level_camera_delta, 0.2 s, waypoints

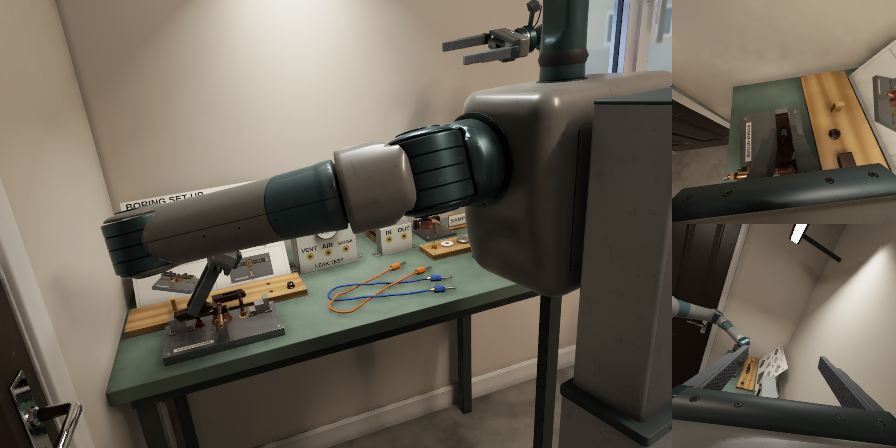R 319 -16 1249, -99 7 -14, -15 -28 95, 128. L -377 474 912, -55 82 -17, -31 0 95, 25. Base. Camera 546, -3 32 95, 99 10 0

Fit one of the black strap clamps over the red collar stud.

R500500500 L500500501499500504475 B500500500
